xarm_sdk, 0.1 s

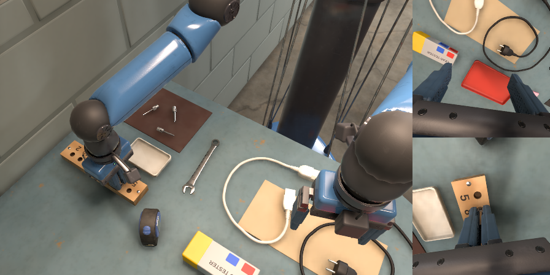R 477 -466 41, 0 0 -100, 94 -34 0, 9. L 562 -41 229, 0 0 -100, 0 100 0, 94. Base. Camera 799 -189 745, -57 -12 -82, -23 97 1
right.set_servo_cartesian([477.4, -466.2, 41.0, 179.9, 0.0, 70.2])
right.set_gripper_position(81)
left.set_servo_cartesian([562.0, -41.4, 229.1, 180.0, 0.0, -180.0])
left.set_gripper_position(850)
base.move(0.0, 0.0, 0.0)

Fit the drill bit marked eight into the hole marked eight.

right.set_servo_cartesian([477.4, -466.2, 37.8, 179.8, 0.0, 70.2])
right.set_gripper_position(1)
left.set_servo_cartesian([561.9, -41.3, 229.1, 180.0, 0.0, -180.0])
base.move(0.1, 0.1, 0.0)
